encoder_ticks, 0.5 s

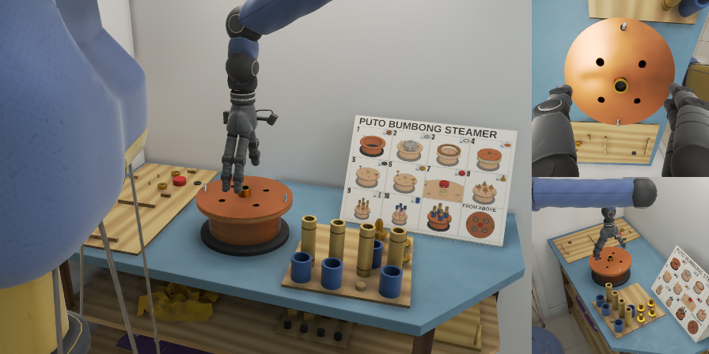R joints 95 47 -124 120 -62 -11 -10, 588 -279 179, -2 -1 -100, -98 20 2, 152, tips 0 -93 177, 15 91 178, -15 90 178. Torso joints 907. Base. Camera -616 -450 696, 91 9 -40, 10 -100 0
3128,2586,635,3411,1338,1924,1934,152,0,-93,177,15,91,178,-15,90,178,907,0,0,2048

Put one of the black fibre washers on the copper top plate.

3131,2584,639,3410,1334,1929,1936,124,0,-75,177,15,70,178,-15,69,178,907,0,0,2048
